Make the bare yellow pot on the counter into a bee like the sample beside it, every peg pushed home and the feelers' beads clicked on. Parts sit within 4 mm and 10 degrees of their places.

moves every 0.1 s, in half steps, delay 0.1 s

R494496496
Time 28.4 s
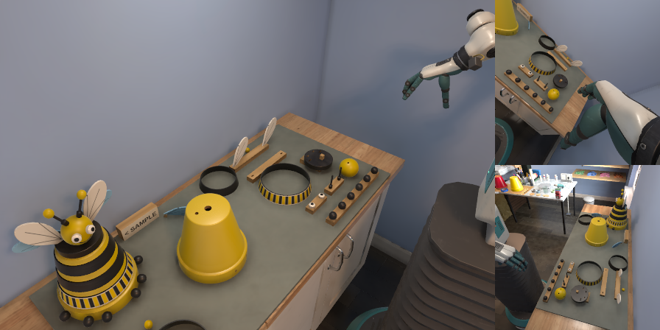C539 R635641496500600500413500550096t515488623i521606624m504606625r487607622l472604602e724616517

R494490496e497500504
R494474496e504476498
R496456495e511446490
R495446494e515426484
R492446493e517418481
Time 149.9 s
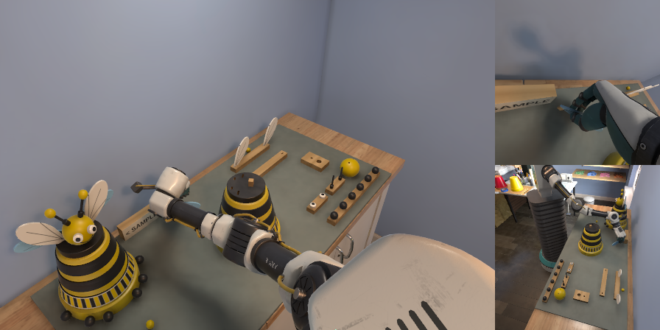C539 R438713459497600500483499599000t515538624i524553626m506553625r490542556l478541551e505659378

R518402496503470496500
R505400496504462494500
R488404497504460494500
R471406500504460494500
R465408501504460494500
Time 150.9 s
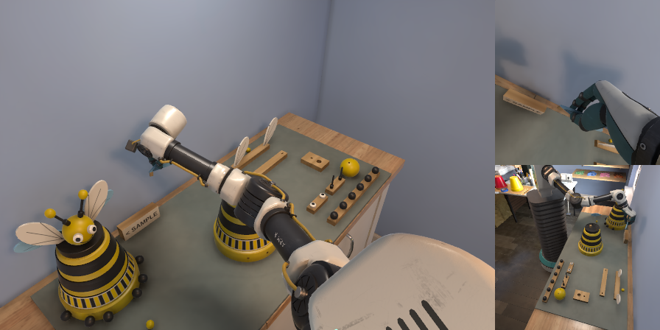C539 R431667458505600507429498570000t515538624i524553626m506553625r490542556l478541551e503641386

R498448490504486498500
R499472494
hold
hold
R503496496500500500500
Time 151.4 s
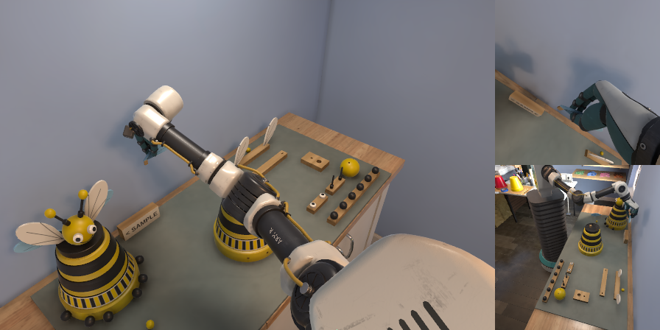C539 R429659457506599509423498564000t515538624i524553626m506553625r490542556l478541551e501639386

hold
B498501496
B493504484
R506496495 B486509467
B479514452
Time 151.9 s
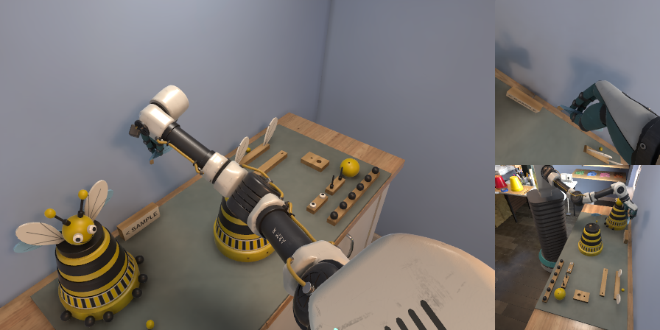C539 R436660460507599509425499566000t515538624i524553626m506553625r490542556l478541551e504639386

B474517441
B471518435
B472518435
Ri497489495m500491496r500501499l500501500 B474517440
B479514450
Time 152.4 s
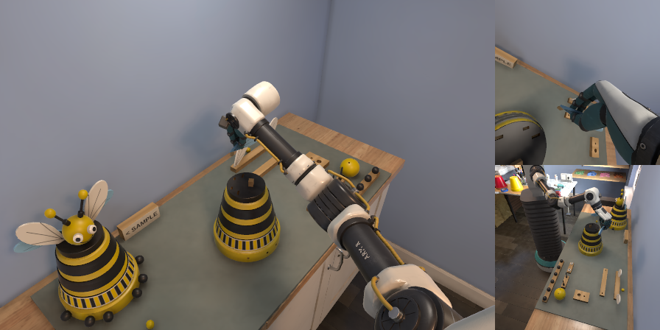C539 R498658465507599507442498581000t515538624i524553626m506553625r490542556l478541551e545639380

B485510464
B492505481
hold
hold
hold
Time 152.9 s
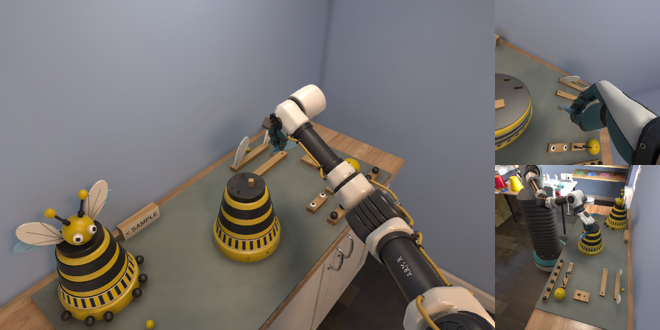C539 R521659464508599507449499586000t515538624i523553625m507553625r490543556l478542551e563639373

hold
hold
hold
hold
hold
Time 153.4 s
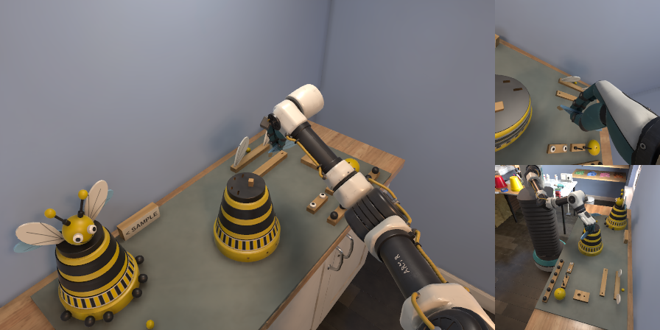C539 R521659464508599507449499586000t515538624i523553625m507553625r490543556l478542551e564639373

hold
hold
hold
hold
R485494487502492499500
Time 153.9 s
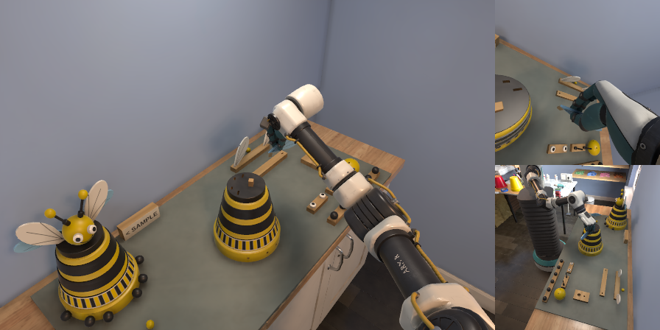C539 R521659464508599507449499586000t515538624i523553625m507553625r490543556l478542551e563639373

R469492482502482499500
R457490479504474498500
R455488479504466498500
R454490478505462497500
R456492477505462497500
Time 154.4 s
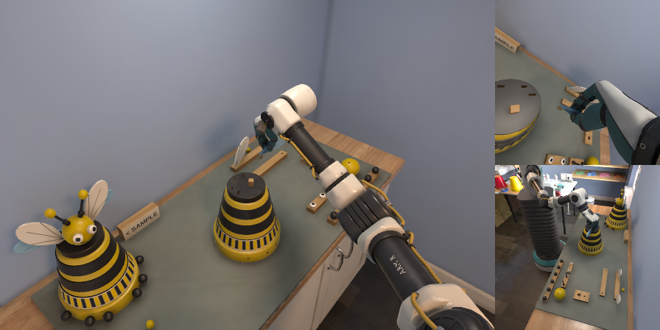C539 R512657461508599511433497574000t515538624i523553625m507553625r490543556l478542551e560639372

R457494474506462499500
R456496472506462499500
R455498471508460498500
R454500469508462498500
R457502470508462498500
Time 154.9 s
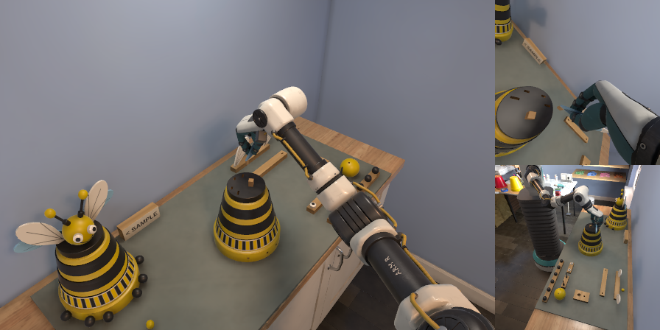C539 R500657456505598519412495547000t515538624i523553625m507553625r490543556l478542551e555640372

R458506471509462500500t502518493i498490496m499490494
R466512476507466501500
R475516481507470501500
R484516485507478501500
R490514489505484502500
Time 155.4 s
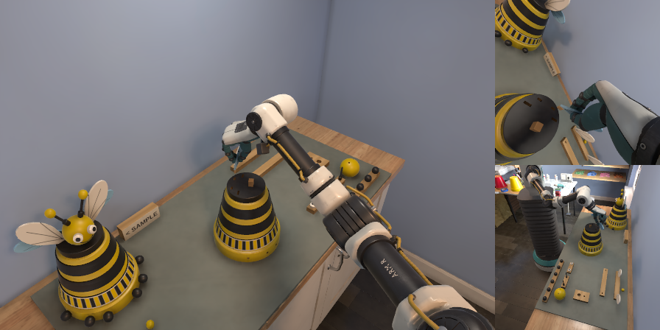C539 R490661451498596527402493517000t516538624i523553626m507552625r490543556l478542551e553642371

hold
hold
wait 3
R503498496
hold
hold
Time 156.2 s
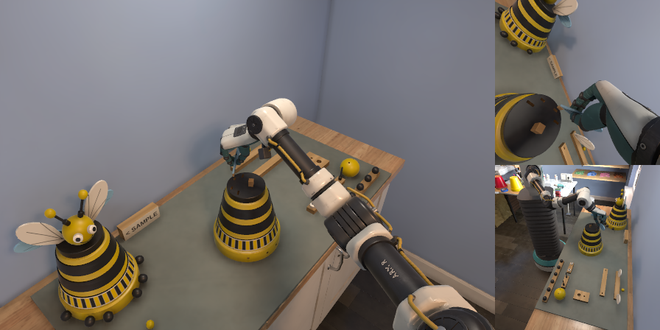C539 R489663450497596528401493514000t516538624i523553626m507552625r490543556l478542551e553643371

hold
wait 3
R503500496499498498500
R505504496499496498500
R503506496
R503506496
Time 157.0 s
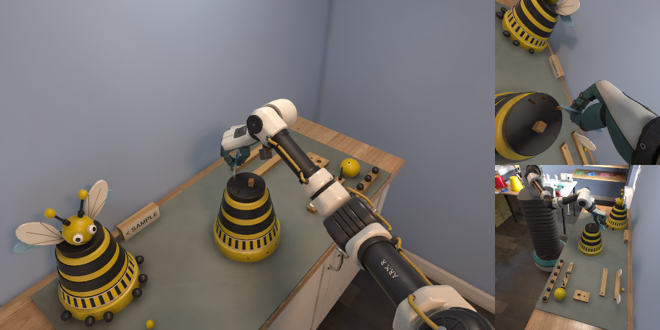C539 R490664450497596527401493512000t516538624i523553626m507552625r490543556l478542551e553643371

R503504496
R502504495
R502504495
R502504495
hold
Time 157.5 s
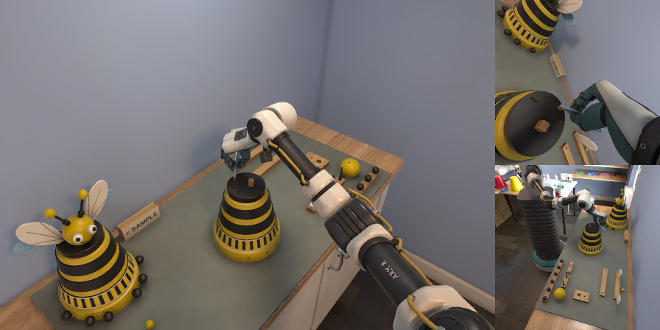C539 R490666450497596527401493512000t516538624i523553626m507552625r490543556l478542551e554643370

hold
hold
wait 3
R500490496
R500484496
R503484496
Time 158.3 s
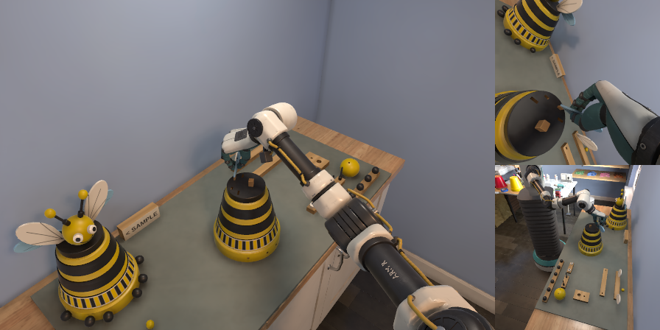C539 R490666450497596527401493512000t516538624i523553626m507552625r490543556l478542551e553643370

R503490496
hold
hold
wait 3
R500496496501498497500
R497496495
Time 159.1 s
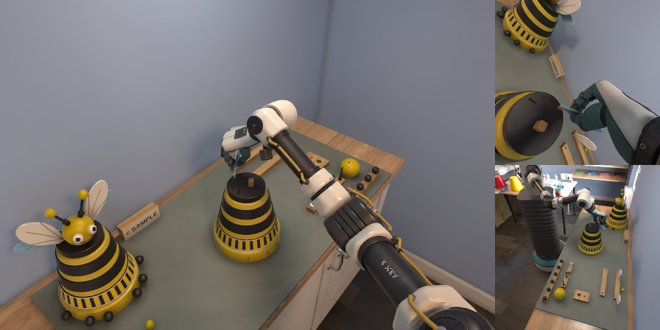C539 R490664450497596527401494512000t516538624i523553626m507552625r490543556l478542551e553643370

R497498495
R502502495
R505504496
R503504496
R501504497
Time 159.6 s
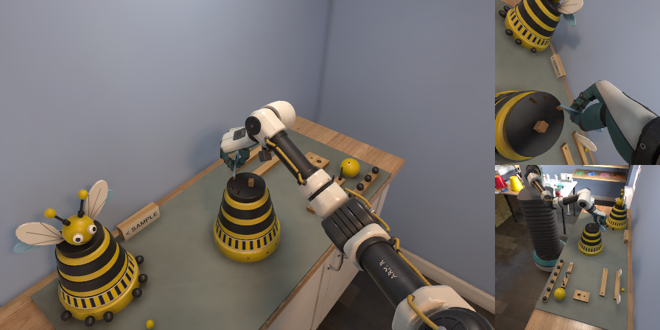C539 R490666450498596527401495511000t516538624i523553626m507552625r490543556l478542551e552643370

R500504496i499491496
R502500495
hold
hold
hold
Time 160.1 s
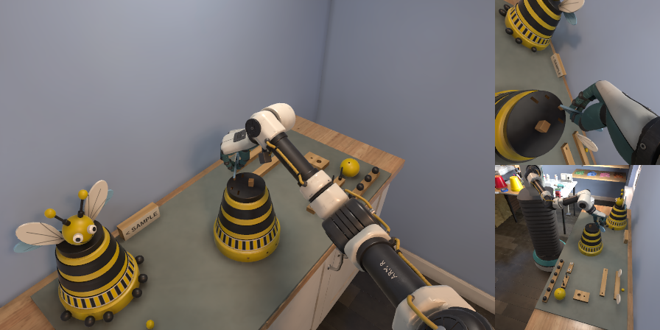C539 R490667450498596527401495511000t516538624i525553625m507552625r490543556l478542551e552643370

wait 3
R502498495
R502502495
R502506495
R502506495
R502506495
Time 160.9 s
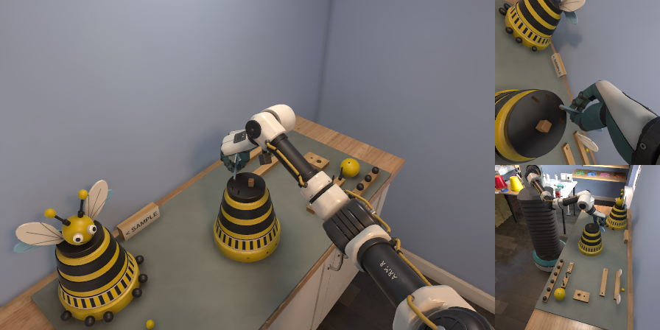C539 R490668451498596527401495511000t516538624i525553625m507552625r490543556l478542551e553644370

R502506495
R502506495
hold
hold
R502496495
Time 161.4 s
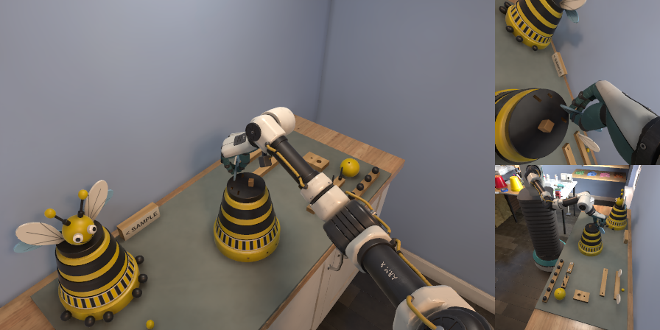C539 R490670451498596527401495511000t516538624i525553625m507552625r490543556l478542551e553644370

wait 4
Rt503518493i497492497
Rt501509497i499496499m499495498
Rt499500500i501500500m500499500
Rt500498500i501502500m500502500
Rt500496500i500504500m500504500
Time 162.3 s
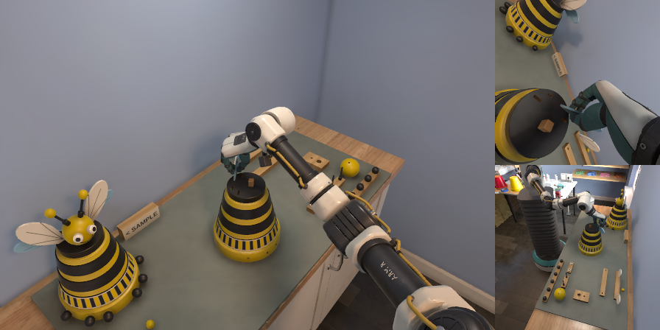C539 R490670451498596527401495511001t516537624i525554626m507553625r490543556l478542551e553644370

Rt500493499i500509499m500510499r500499502l500499501
Rt500493500i499508500r500497503l501498505
Rt500498500i499505500m500505500r500498506l500499503
Rr500499504l501498505
Rr500500503l501499504
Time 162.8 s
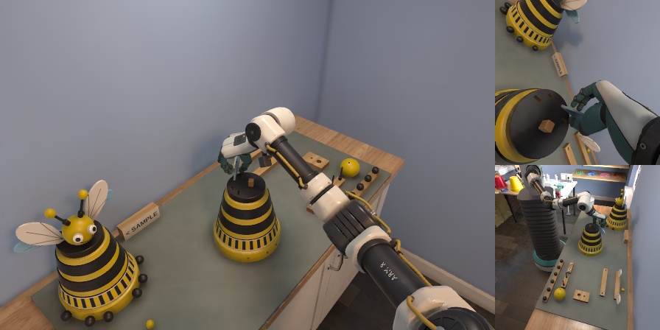C539 R490670450498596527401495511018t515530624i524563625m507563625r490540560l478540555e553644370

Rm499500500r500500502
Rr500500502
Rr500500502l500500502
R503486492r500500502
R503468488r500500502
R504456485r500500502
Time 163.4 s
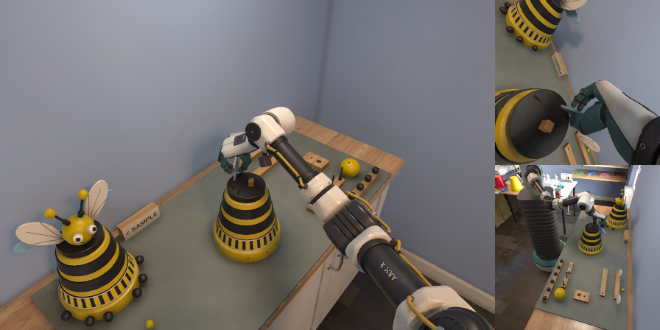C539 R490668450498596527401495511016t516531624i524563625m506562625r490540564l478539560e554644370

R503456483
R502466486
hold
hold
R501496497
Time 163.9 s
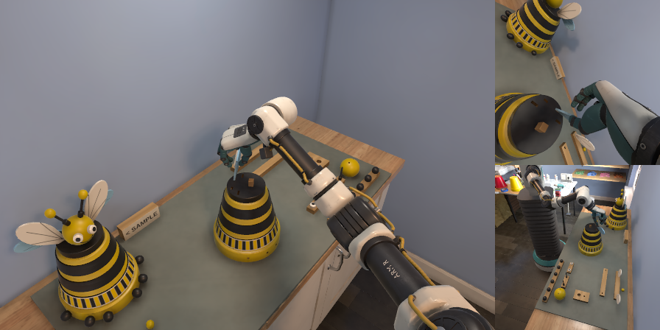C539 R490661448498596527401495511016t516531624i524563625m506562625r490540566l478539560e555643371

hold
hold
hold
R493498470501492497500t499497500i500503500m500503500
R482500444502484495500
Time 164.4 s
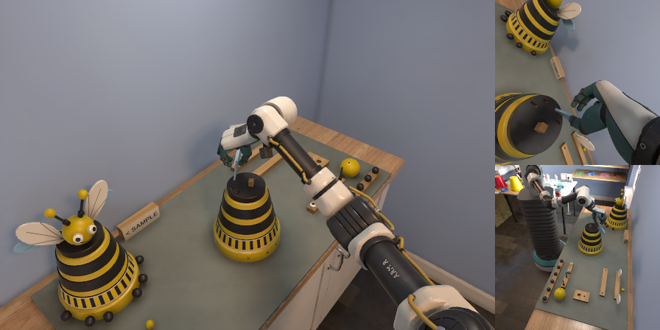C539 R490661448498596527401495511016t516531624i524563625m506563625r490540566l478539560e554643371

R470500414502476490500
R464502397501472488500
R458510389501468488500
R457518390502468490500
R454528394501468493500
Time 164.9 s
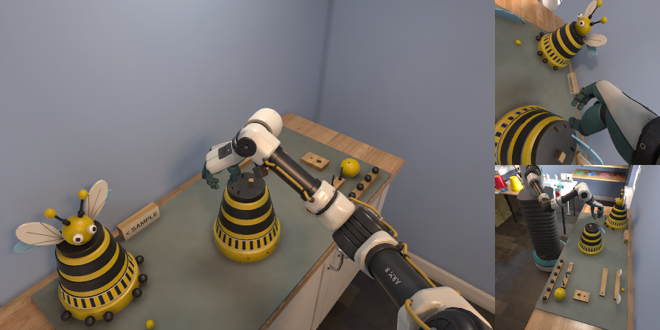C539 R481663425500596529401503488022t515529624i524565625m506565625r490540566l479539560e558648369

R452536399501468493500
R449544402500468496500
R447546403501470497500
R446548406502470499500
R446550406503470501500
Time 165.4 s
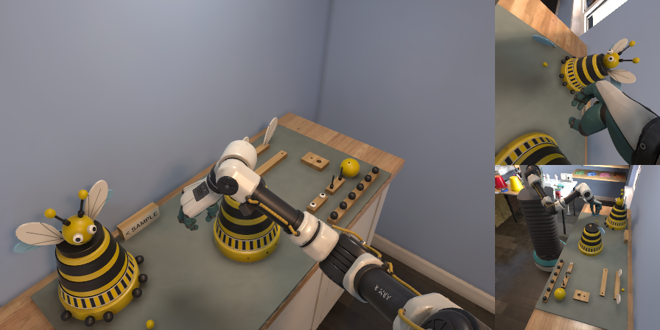C539 R468674401496595530408508462022t515529624i524565625m506565625r490540566l479539560e551661361

R445550409504472503500
R445550409503472505500
R444550409503472505500
R444550409503472507500
R444548409502472510500
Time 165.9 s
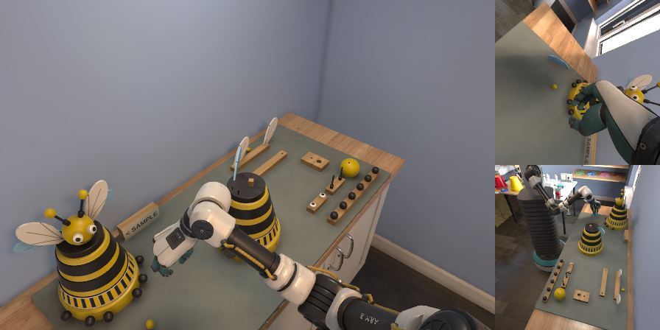C539 R453688378485594530420507440022t515529624i524565625m506565625r490540566l479539560e539674346

R444546409502472510500
R442544410503472512500
R441544409503472512500
R441542409504472514500
R440542411504472514500
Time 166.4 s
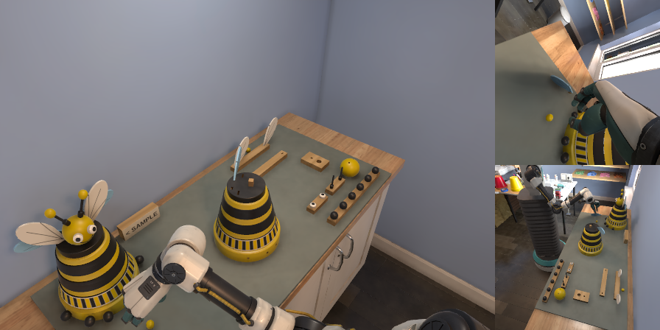C539 R435701353467591527439501421022t515529624i524565625m506565625r490540566l479539560e527683324

R442542421503474516500
R446542433503476516500
R458540458502482513500
R470532479502486508500
R485518492501492506500
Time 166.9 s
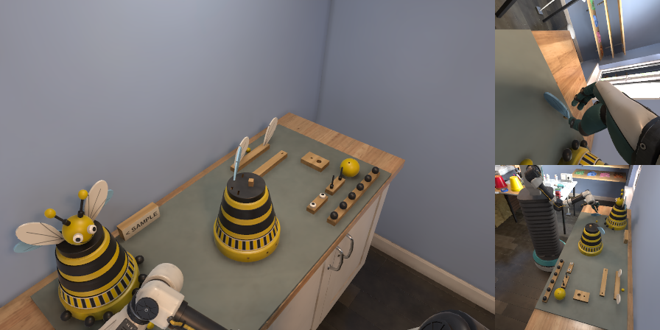C539 R423711340454586522454498411022t515529624i524565625m506565625r490540566l479539560e521683314

hold
hold
hold
hold
hold
R500498500
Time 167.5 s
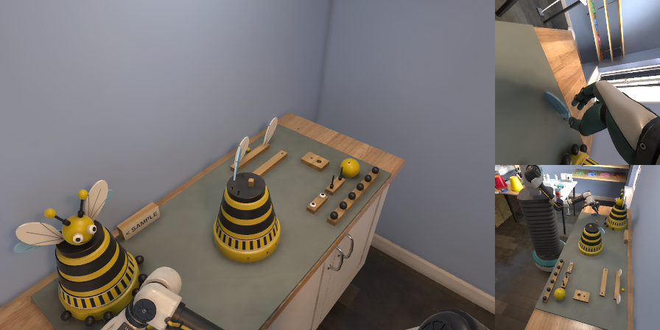C539 R422713339452585521456497410022t515529624i524565625m506565625r490540566l479539560e521683314

hold
R500496500
hold
hold
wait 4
R496512495501502497500
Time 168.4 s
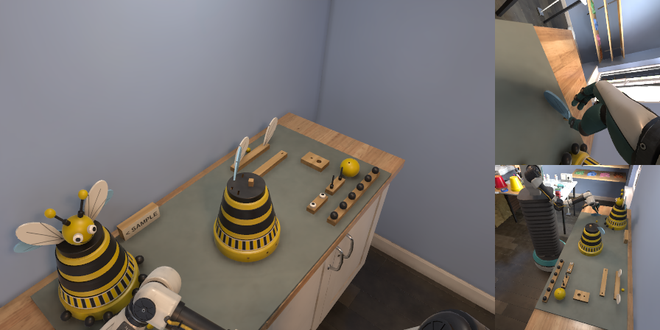C539 R421713340452585521456497410022t515529624i524565625m506565625r490540566l479539560e520683314

R490526494503502496500
R487530495
R487526500
R488522503
R490520502
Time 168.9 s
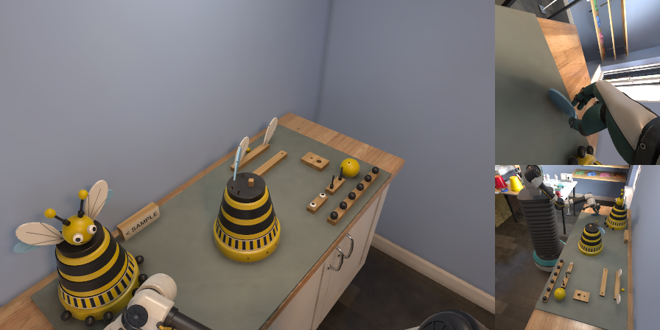C539 R419720340453586522455499411022t515529624i524565625m506565625r490540566l479539560e518681313

R495510503
hold
hold
Rt500505500i500495500m500495500
hold
Ri499495500
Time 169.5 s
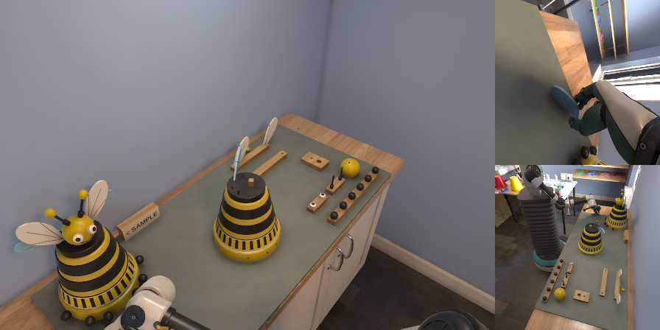C539 R418722340453586522455499411021t515529624i524565625m506565625r490540566l479539560e517680314

Rt500503500i499494500m500495500
Rt500503500i500495500m500495500
Rt500503500i500494500m500495500
Rt500503500i500494500m500495500
Rt500503500i500494500m500495500
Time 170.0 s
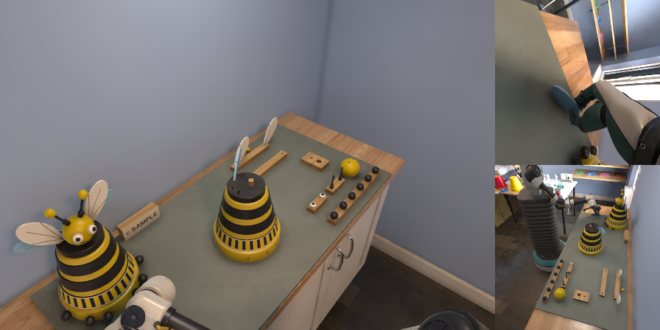C539 R418722340453586522455499411006t515535624i524556626m506556625r490540566l479539560e517680314

Rt500502500i500498499m500495500
Rt501507498i499496498m500498498r500500499l500500499
Rt502515495i498494497m500496497r500500497l501500497
Rt503521492i497491496m499494495
Rt502519493m499492496r500500497
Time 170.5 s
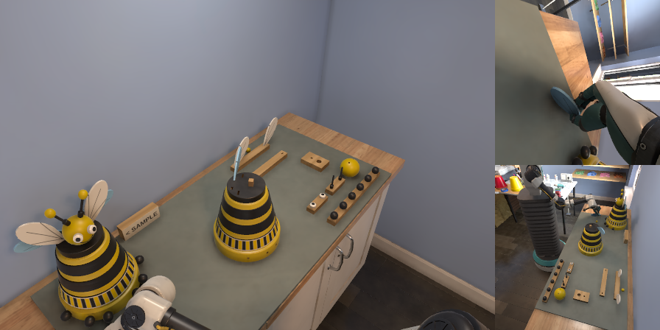C539 R418722340453586522455499411001t515537624i524553626m506553625r490540564l479539558e517680314

Ri498489496m499491496r500500497l501500497
hold
Rr500500497
Rt503519492r500500497l500500498
hold
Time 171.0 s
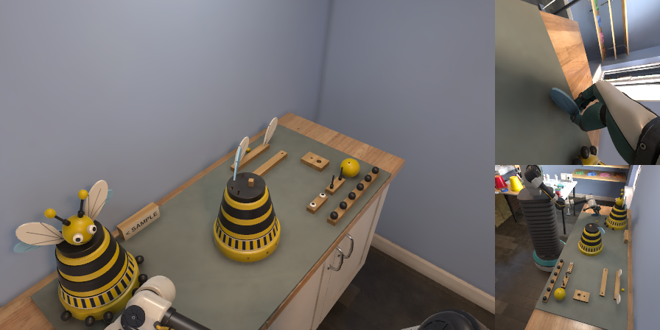C539 R418722340453586522455499411000t515538624i525552626m506553625r490540560l479539555e517680314

R501486497
R501466497t503519493m499491495r499501498l500501498
R503446501499504498500
R510432511498512496500
R523428529497520493500
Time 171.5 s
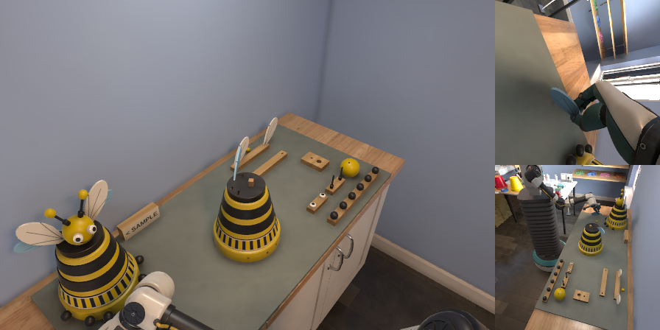C539 R418715341454586522454499411000t515538624i525551626m505553625r490541557l479540552e517680314

R541428549493526490500r500502499l500501499
R554430567491530491500
R560434575491532491500
R561440577491532491500
R562444579491532491500
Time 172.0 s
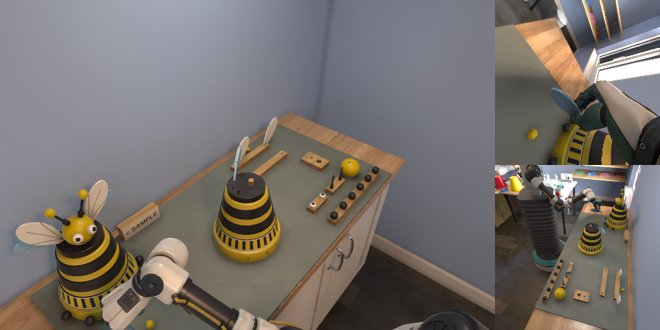C539 R428700354465590526436498423000t515538624i525551626m505553625r490542556l478541551e522680323

R562448579492532493500
R564448578492534493500
R565448580493534494500
R565448580493534494500
R565450580494534496500
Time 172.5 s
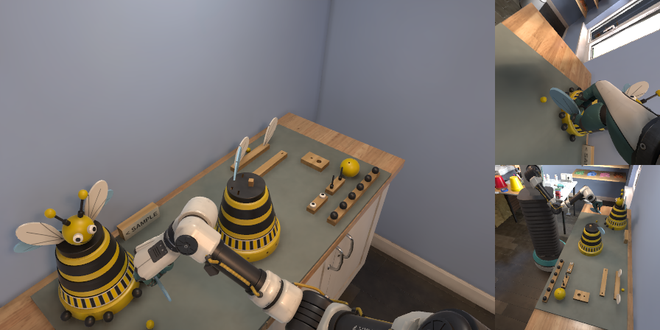C539 R447686377480594527415497448000t515538624i525551626m505553625r490543556l478541551e537675344

R566450582494536496500
R565450580495534498500
R565448580495534498500
R564448578497534499500
R565448580497534499500
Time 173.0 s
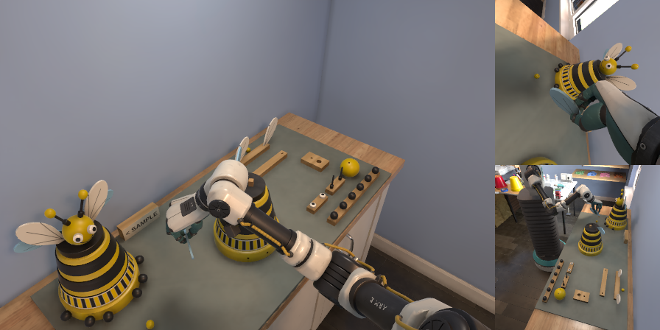C539 R463674398491596526403497476000t515538624i525551626m505553625r490543556l478541551e553663360

R565448580496532502500
R566448582496530502500
R563452581499528503500
R561460577499528503500t504520492i496489495
R550478563499526503500
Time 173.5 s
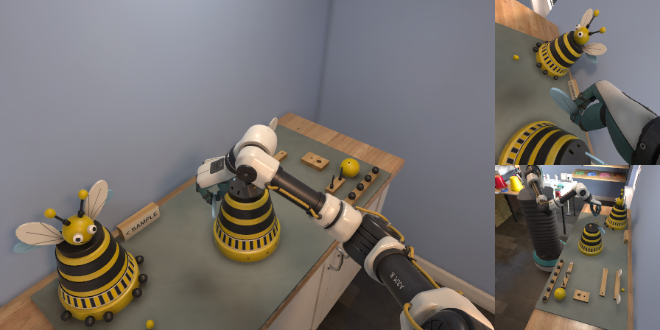C539 R480663419497597525400496503000t515538624i525551626m505553625r490543556l478541551e568648369

R533498542499520503500
R517510521501514502500
hold
R502500499
R501496497500500500500
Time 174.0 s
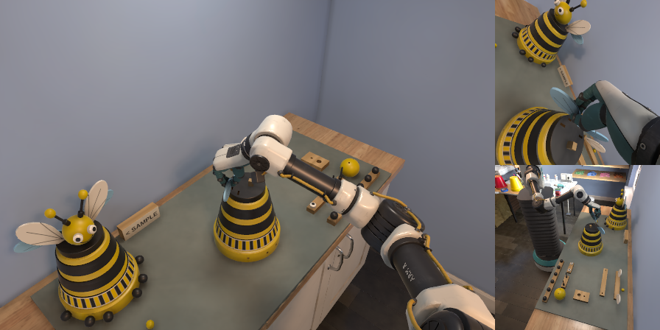C539 R486663428498597525402494517000t515538624i524552625m505553625r490543556l478541551e573644370

hold
hold
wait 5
R498496496
hold
hold
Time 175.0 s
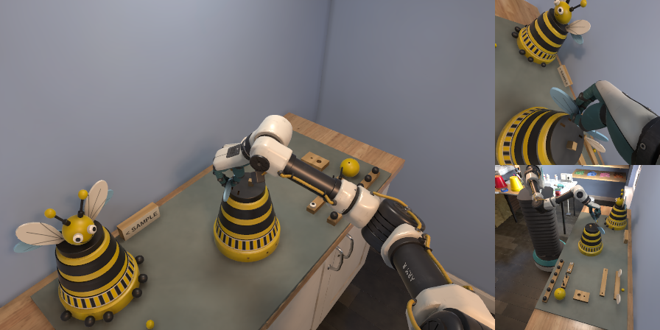C539 R486663428498597525402494517000t515538624i524552625m505553625r490543556l478541551e573644370

hold
R500502496498502505500
R500508496497502508500
R500510496496502506500
R500508496
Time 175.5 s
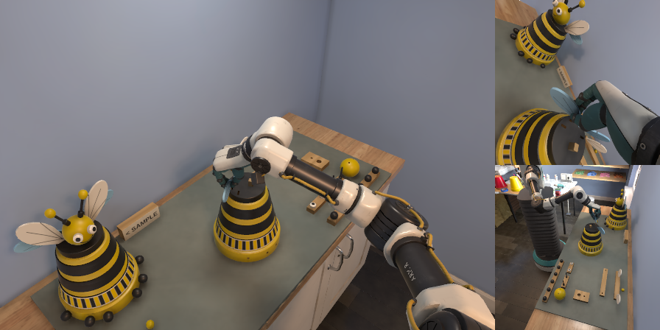C539 R486664428496597524402492518000t515538624i524552625m505553625r490543556l478541551e575643371

R499504498
R499504498
R501504497
R500504496
R500502496
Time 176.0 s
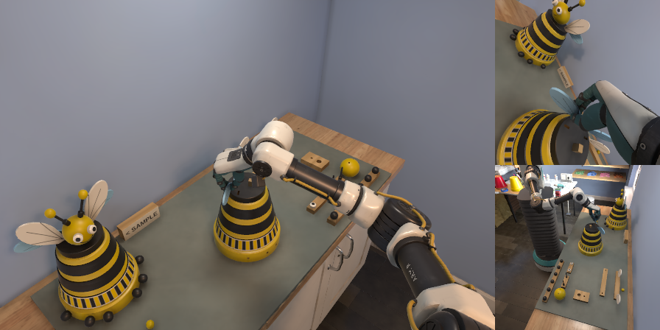C539 R486666428495597523402491518000t515538624i524552625m505553625r490543556l478541551e576643370

hold
R501498497
hold
hold
hold
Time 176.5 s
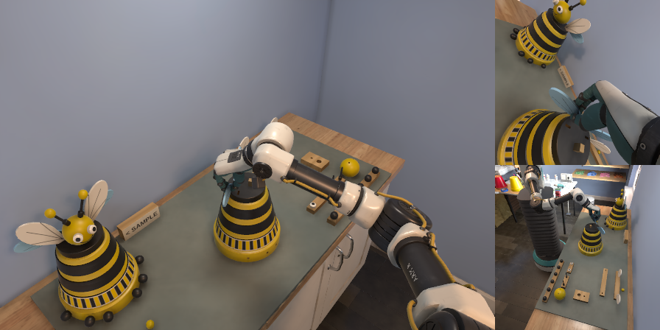C539 R486667428495597523402491518000t515538624i524552625m505553625r490543556l478541551e576644370

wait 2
R500498496
R500502496
R500506496
R499508498
R499508498
